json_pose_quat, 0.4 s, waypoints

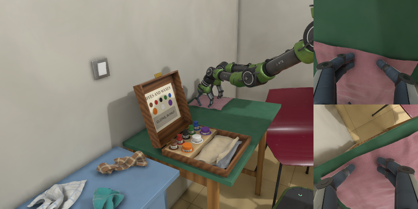R 798 -191 798, -3 1 -100, -98 21 3, 50, tips 0 -33 145, 12 34 147, -12 34 147. L 761 11 798, -3 0 -100, 96 27 -3, 50, tips 0 34 145, 12 -34 147, -12 -34 146. Base. Camera -84 1207 1357, 70 -62 -34, -68 -72 -10
{"right": {"position": [0.798, -0.191, 0.798], "rotation": [0.007, 0.629, -0.777, -0.012], "gripper": 0.050, "thumb": [0.000, -0.033, 0.145], "index": [0.012, 0.034, 0.147], "middle": [-0.012, 0.034, 0.147]}, "left": {"position": [0.761, 0.011, 0.798], "rotation": [0.010, -0.606, -0.795, 0.009], "gripper": 0.050, "thumb": [0.000, 0.034, 0.145], "index": [0.012, -0.034, 0.147], "middle": [-0.012, -0.034, 0.146]}, "base": [0.000, 0.000, 0.000]}

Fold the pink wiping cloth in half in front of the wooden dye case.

{"right": {"position": [0.797, -0.191, 0.791], "rotation": [0.011, 0.629, -0.777, -0.017], "gripper": 0.041, "thumb": [0.000, -0.031, 0.145], "index": [0.012, 0.030, 0.146], "middle": [-0.012, 0.030, 0.146]}, "left": {"position": [0.760, 0.010, 0.792], "rotation": [0.015, -0.607, -0.795, 0.015], "gripper": 0.034, "thumb": [0.000, 0.021, 0.142], "index": [0.012, -0.023, 0.145], "middle": [-0.012, -0.023, 0.145]}}
